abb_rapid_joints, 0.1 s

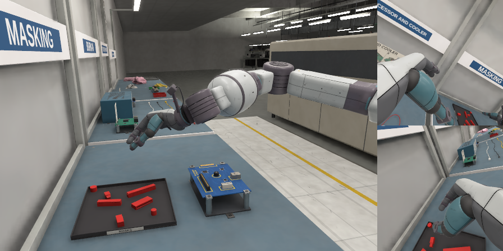R joints -14 106 46 101 37 -72 153, 826 -669 166, 79 -11 -60, -13 -99 1, 19, tips 21 31 153, 22 86 155, 9 54 93. L joints 85 18 -7 125 53 -79 71, 713 39 357, 19 -92 -34, -96 -10 -26, 119, tips 21 13 152, 30 -130 154, 6 -130 154. Torso joints 286. Base. Camera 1048 144 434, -44 -86 -26, -88 47 -3
T_ROB_R: MoveAbsJ [-13.5,106.1,45.8,101.1,37.1,-72.2,153.3], vmax, fine, tool0;
T_ROB_R: g_MoveTo 19.2;
T_ROB_R: Set_thumb [21.2,30.6,153.0];
T_ROB_R: Set_index [22.4,86.2,155.0];
T_ROB_R: Set_middle [8.6,54.2,92.9];
T_ROB_L: MoveAbsJ [84.6,18.1,-7.4,125.1,52.6,-79.4,71.5], vmax, fine, tool0;
T_ROB_L: g_MoveTo 119.0;
T_ROB_L: Set_thumb [21.3,13.5,151.9];
T_ROB_L: Set_index [29.9,-129.5,153.6];
T_ROB_L: Set_middle [5.8,-130.1,154.5];
Set_torso [286.2];
Set_base [0.0,0.0,0.0];

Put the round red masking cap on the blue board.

T_ROB_R: MoveAbsJ [-19.0,112.0,45.0,92.5,38.9,-67.7,157.0], vmax, fine, tool0;
T_ROB_R: g_MoveTo 19.1;
T_ROB_R: Set_thumb [21.5,30.8,153.1];
T_ROB_R: Set_index [23.0,85.9,154.2];
T_ROB_R: Set_middle [8.8,54.2,93.3];
T_ROB_L: MoveAbsJ [84.6,18.1,-7.3,125.0,52.6,-79.3,71.4], vmax, fine, tool0;
